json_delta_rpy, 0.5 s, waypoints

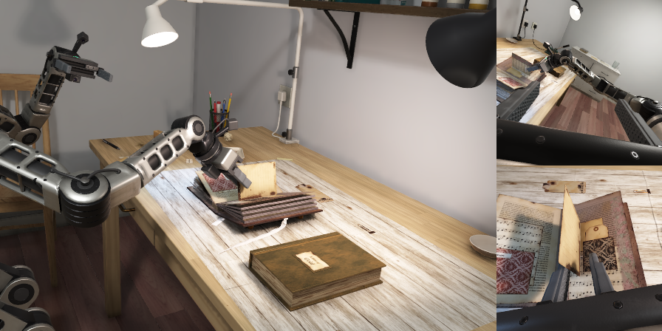R 639 -349 93, 72 -4 -70, 11 -98 17, 28. L 384 62 303, 12 -99 -7, -96 -14 24, 110. Camera 31 -1240 516, 54 77 -33, 83 -55 7

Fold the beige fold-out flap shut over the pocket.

{"right": {"position": {"x": -1.3, "y": -13.9, "z": 0.1}, "rotation": {"roll": 14.3, "pitch": 3.7, "yaw": -14.7}}}
